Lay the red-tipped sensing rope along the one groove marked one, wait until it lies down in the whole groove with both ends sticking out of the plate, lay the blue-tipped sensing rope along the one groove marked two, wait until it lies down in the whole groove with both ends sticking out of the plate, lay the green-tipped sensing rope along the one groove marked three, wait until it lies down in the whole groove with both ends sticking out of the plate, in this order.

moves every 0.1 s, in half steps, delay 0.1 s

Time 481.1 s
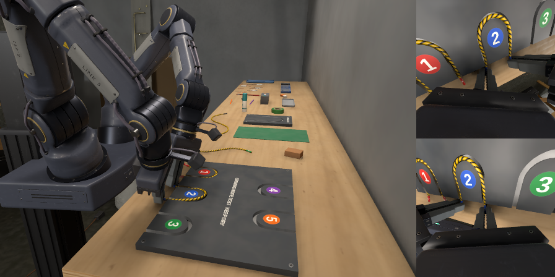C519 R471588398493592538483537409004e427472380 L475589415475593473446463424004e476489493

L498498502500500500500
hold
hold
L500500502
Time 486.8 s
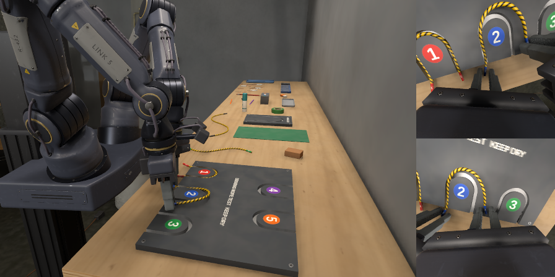C519 R478587389508600501510500400015e423468386 L475589415498598482446484417012e462482485

hold
hold
hold
R496496504502500500500 L500492502498500502500
R494492508508498502500 L500486502496500504500
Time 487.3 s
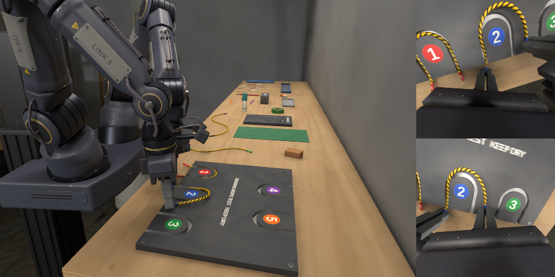C519 R478587389508600501510500400004e423468386 L475589415498598483446484417004e462482485

R489490513514498505500 L498480502494500508500
R483490517520498507500 L498480500491500511500
R479492525527496508500 L500484500489500513500
R480494527531496508500 L500488500489500515500
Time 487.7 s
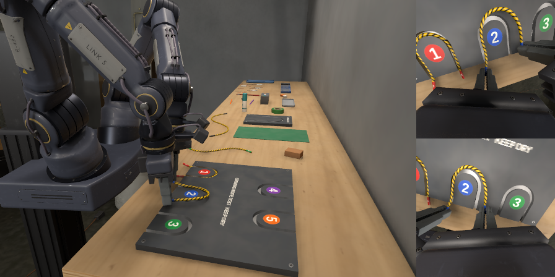C519 R476585391505599511511510401004e422468385 L475586415493597478447478418004e465482489

R481496525531498508500 L500492500489500515500
R483496523527498508500 L500498500489500515500
R487498517518498507500 L498502502493500510500
R491500513512500503500 L498502502494498506500
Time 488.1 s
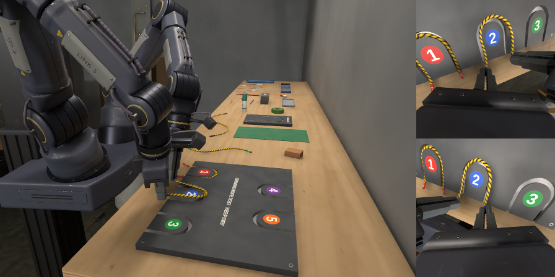C519 R473584395499596530511529405004e422470383 L475584414484595471450467420004e471484495

R492500508506500502500
hold
hold
hold
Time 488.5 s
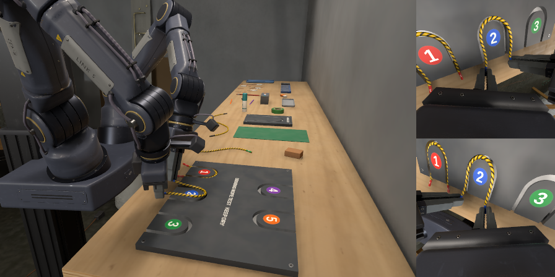C519 R471585397496593537511537408004e423470382 L475585414481593468452463421004e473485496

R498498502499508510500 L500498500500490498500
R498498506499514520500 L500498498498480496500
R498496508499516522500e523510489 L500498498498478494500
R498496508499514522500 L500500500498482496500
